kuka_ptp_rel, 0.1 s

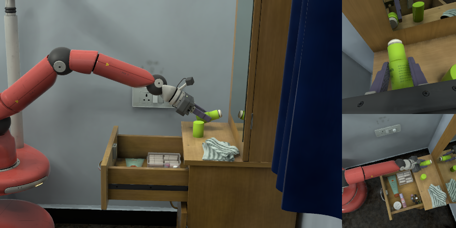R joints -31 42 20 70 -39 13 -153, 654 544 187, 61 60 -52, 70 -71 0, 37. Torso joints 177. Camera 1809 -839 737, -67 69 -29, 71 70 3

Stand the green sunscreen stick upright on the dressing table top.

PTP_REL {A1 -4.57, A2 -1.03, A3 -8.09, A4 3.05, A5 0.94, A6 -6.97, A7 3.09}
GRIP(34.3)
